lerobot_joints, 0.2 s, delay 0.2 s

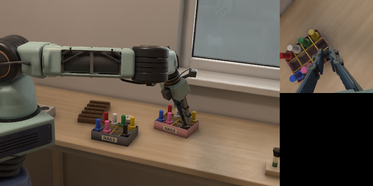R joints 52 87 79 97 -112 62 -121, 675 -62 80, 46 -5 -89, -11 -99 -1, 15. Torso joints 392. Camera -329 -894 637, 64 69 -34, 75 -66 4
{"j1.pos": 52.2, "j2.pos": 87.2, "j3.pos": 78.7, "j4.pos": 96.8, "j5.pos": -112.0, "j6.pos": 62.1, "j7.pos": -121.1, "grip.pos": 11, "t1.pos": 391.9}

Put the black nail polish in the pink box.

{"j1.pos": 51.9, "j2.pos": 87.2, "j3.pos": 78.6, "j4.pos": 96.3, "j5.pos": -111.5, "j6.pos": 62.2, "j7.pos": -121.4, "grip.pos": 18, "t1.pos": 391.9}
